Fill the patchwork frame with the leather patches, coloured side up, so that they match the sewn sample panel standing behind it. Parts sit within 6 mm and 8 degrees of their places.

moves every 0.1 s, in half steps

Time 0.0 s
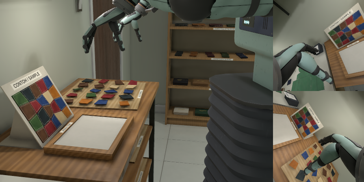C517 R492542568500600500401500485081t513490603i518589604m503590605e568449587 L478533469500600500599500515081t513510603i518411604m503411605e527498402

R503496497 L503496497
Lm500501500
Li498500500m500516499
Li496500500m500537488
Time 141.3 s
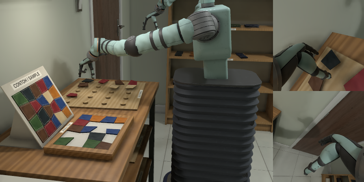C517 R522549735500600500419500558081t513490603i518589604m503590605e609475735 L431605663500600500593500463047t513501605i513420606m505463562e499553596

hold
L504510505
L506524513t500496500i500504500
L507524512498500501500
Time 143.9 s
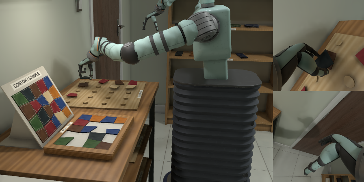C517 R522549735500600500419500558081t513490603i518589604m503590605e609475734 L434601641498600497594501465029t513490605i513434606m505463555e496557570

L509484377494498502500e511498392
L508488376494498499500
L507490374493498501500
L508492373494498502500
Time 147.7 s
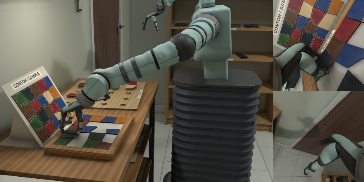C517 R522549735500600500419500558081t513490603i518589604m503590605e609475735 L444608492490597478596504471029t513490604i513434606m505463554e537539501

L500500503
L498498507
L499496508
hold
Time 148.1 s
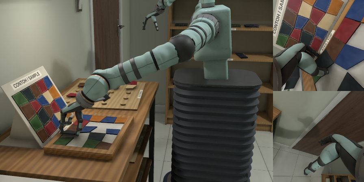C517 R522549735500600500419500558081t513490603i518589604m503590605e609475735 L443609493489597478596504471029t513490604i513434606m505463554e537539501

L503496503
hold
hold
Lt500495500i500506499
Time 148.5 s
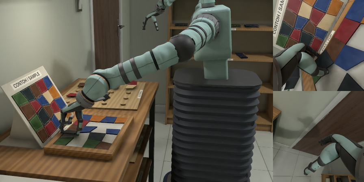C517 R522549735500600500419500558081t513490603i518589604m503590605e609475735 L443609493489597478596504471029t513490604i513434606m505463554e537539501

Lt500498500i500502500
Lt500501500i500499500
Lt500501500i500498500
Lt500502500i500498500
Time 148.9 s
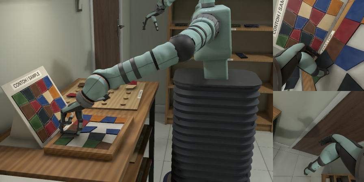C517 R522549735500600500419500558081t513490603i518589604m503590605e609475735 L443609493489597478596504471031t513491604i513432606m505463554e537539501

Lt500502500i500498500
Lt500505500i500494500m500500501
Lt500505500i500493500m500500504
Li500495500m500500505
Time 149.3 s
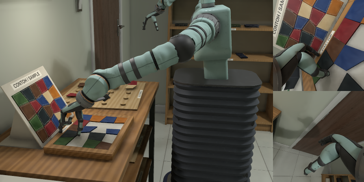C517 R522549735500600500419500558081t513490603i518589604m503590605e609475735 L443609493489597478596504471038t513495604i512427606m505463555e537539501

Lm500500505
L501494502m500500504
L502482506m500500503
L504470515t500499500m500500502
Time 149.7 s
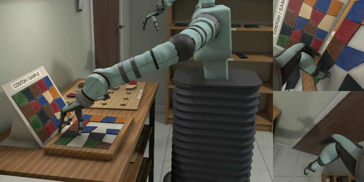C517 R522549735500600500419500558081t513490603i518589604m503590605e609475735 L443608494489597478596504471041t513497604i512425606m505463561e537538501

L506466545502500499500t500499500
L507468577503500497500m500500501
L508472600504502499500
L510478614506502498500
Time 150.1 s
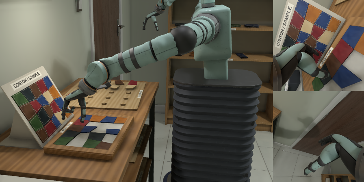C517 R522549735500600500419500558081t513490603i518589604m503590605e609475735 L444601509490597480596504471040t513497604i512425606m505463562e537531501

L511482619506502498500
L509486617506502498500
L509488620506500498500
L511490619506500498500
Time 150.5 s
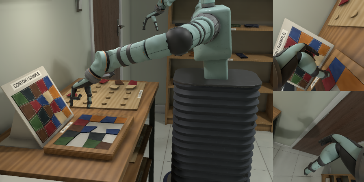C517 R522549735500600500419500558081t513490603i518589604m503590605e609475735 L446599536492598483595503470040t513497604i512425606m505463562e534534502

L509492617506502498500
L509492617506502498500
L511492619506502498500
L511494619506502498500
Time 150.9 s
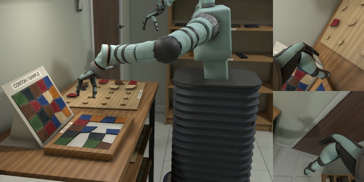C517 R522549735500600500419500558081t513490603i518589604m503590605e609475735 L448598562493599487595502469040t513497604i512425606m505463562e525542509

L509496617505502496500e446534551
L509496617505502496500
L509496617504502499500
L509498617504502499500
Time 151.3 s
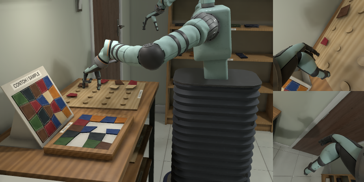C517 R522549735500600500419500558081t513490603i518589604m503590605e609475734 L449598589495599490595501468040t513497604i512425606m505463562e513551522

L509498617506502498500
L511500616506502498500
L511502616504502499500
L511502616504502499500
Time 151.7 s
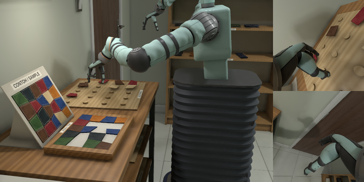C517 R522549735500600500419500558081t513490603i518589604m503590605e609475734 L451598616497600494594501467040t513497604i512425606m505463562e503557541

L509502617506502498500
L511504616506502498500
L511508616506502498500
L510510612
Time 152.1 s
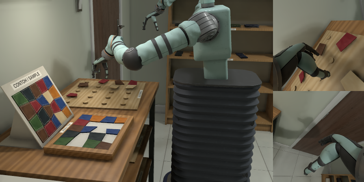C517 R522549735500600500419500558081t513490603i518589604m503590605e609475734 L453600642499600497594499465040t513497604i512425606m505463562e498561564

L507512596506502501500e498498588
L506512576
L504512549
L505512527503500500500
